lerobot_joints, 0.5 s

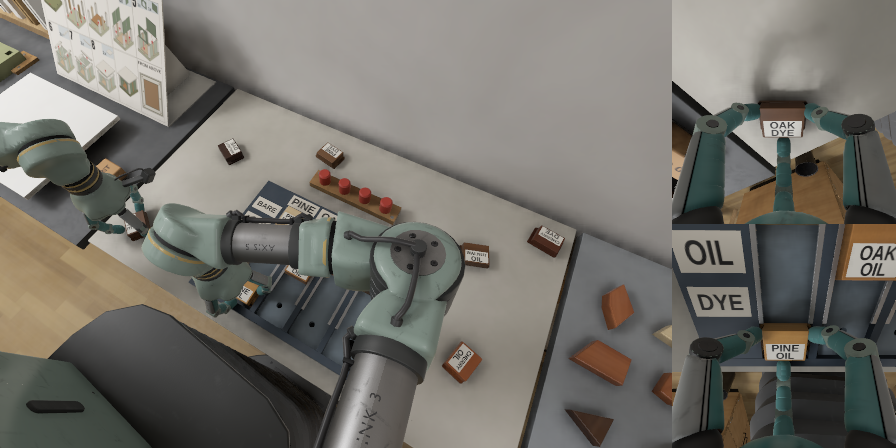R joints 82 -7 -99 112 -135 105 20, 297 115 37, 4 0 -100, -40 -92 -2, 50, tips 0 -36 147, 32 20 147, -22 12 145. L joints 94 90 -116 135 -132 89 -67, 273 407 23, 0 0 -100, 2 -100 0, 50, tips 0 34 148, 30 -20 148, -25 -15 147. Torso joints 389. Base. Camera 253 -149 655, 37 28 -88, 58 -81 -2
{"right_j1.pos": 82.4, "right_j2.pos": -7.0, "right_j3.pos": -98.8, "right_j4.pos": 111.7, "right_j5.pos": -135.1, "right_j6.pos": 104.7, "right_j7.pos": 20.5, "right_grip.pos": 35, "right_thumb_x.pos": 0.0, "right_thumb_y.pos": -35.6, "right_thumb_z.pos": 147.0, "right_index_x.pos": 32.2, "right_index_y.pos": 20.1, "right_index_z.pos": 146.8, "right_middle_x.pos": -21.7, "right_middle_y.pos": 12.0, "right_middle_z.pos": 144.7, "left_j1.pos": 93.6, "left_j2.pos": 89.8, "left_j3.pos": -115.6, "left_j4.pos": 135.2, "left_j5.pos": -132.2, "left_j6.pos": 88.8, "left_j7.pos": -67.5, "left_grip.pos": 35, "left_thumb_x.pos": 0.0, "left_thumb_y.pos": 33.7, "left_thumb_z.pos": 147.6, "left_index_x.pos": 30.2, "left_index_y.pos": -19.9, "left_index_z.pos": 147.9, "left_middle_x.pos": -24.7, "left_middle_y.pos": -14.6, "left_middle_z.pos": 146.8, "t1.pos": 389.4, "forward.pos": 0.0, "left.pos": 0.0, "turn_left.pos": 0.0}

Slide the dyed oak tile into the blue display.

{"right_j1.pos": 81.9, "right_j2.pos": -5.4, "right_j3.pos": -97.3, "right_j4.pos": 107.3, "right_j5.pos": -132.5, "right_j6.pos": 104.5, "right_j7.pos": 19.2, "right_grip.pos": 49, "right_thumb_x.pos": 0.0, "right_thumb_y.pos": -42.6, "right_thumb_z.pos": 147.0, "right_index_x.pos": 38.5, "right_index_y.pos": 22.4, "right_index_z.pos": 146.8, "right_middle_x.pos": -34.9, "right_middle_y.pos": 20.2, "right_middle_z.pos": 146.9, "left_j1.pos": 93.5, "left_j2.pos": 89.7, "left_j3.pos": -115.6, "left_j4.pos": 135.1, "left_j5.pos": -132.2, "left_j6.pos": 88.8, "left_j7.pos": -67.4, "left_grip.pos": 22, "left_thumb_x.pos": 0.0, "left_thumb_y.pos": 21.5, "left_thumb_z.pos": 143.4, "left_index_x.pos": 14.9, "left_index_y.pos": -7.8, "left_index_z.pos": 141.3, "left_middle_x.pos": -13.5, "left_middle_y.pos": -7.9, "left_middle_z.pos": 141.5, "t1.pos": 389.4, "forward.pos": 0.0, "left.pos": 0.0, "turn_left.pos": 0.0}
